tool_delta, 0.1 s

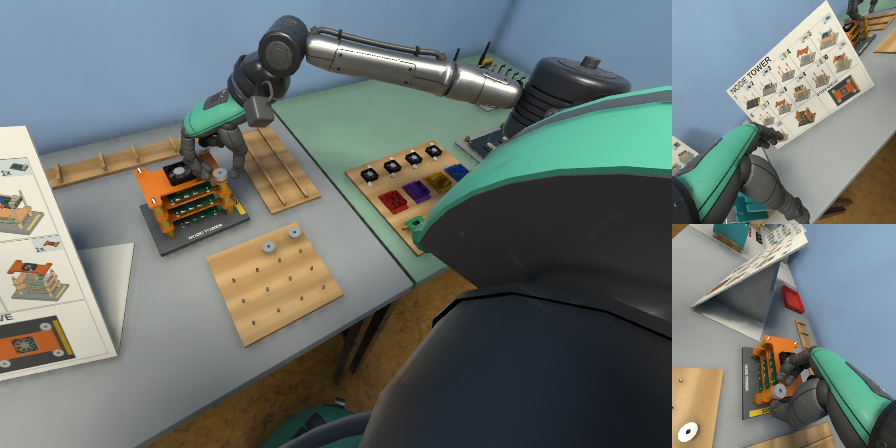R -152 362 386, -2 100 1, -100 -2 -1, 28, tips 15 25 125, 24 68 125, 6 69 126, -10 40 65, -21 38 58. L -494 269 -116, 0 100 0, 29 0 -96, 96, tips 15 12 123, 21 -106 124, 4 -106 125, -13 -107 122, -28 -104 102. Base. Head -46 46. Camera 482, 7 78 62, 100 -10 0

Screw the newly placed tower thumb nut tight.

R501500500500500499499t500500500i500500500m500500500r501500500l500501501 L500500500 B500500500
